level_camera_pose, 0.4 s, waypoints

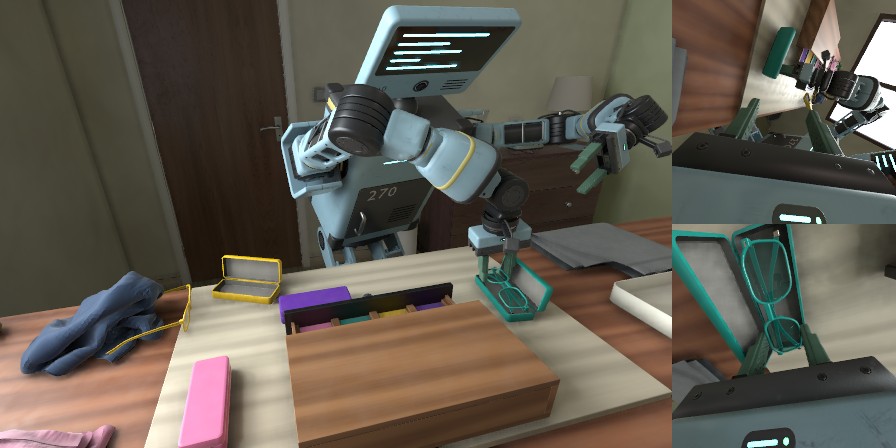R 340 416 657, 13 99 12, -99 13 -5, 45. L 551 231 755, -75 58 -33, -53 -82 -24, 66. Base. Camera 1277, -2 39 92, 100 5 0
R585604414513599512401513495045 L638558439425558467447418476066 B500500500

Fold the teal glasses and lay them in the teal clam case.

R585606414513598513401514495040
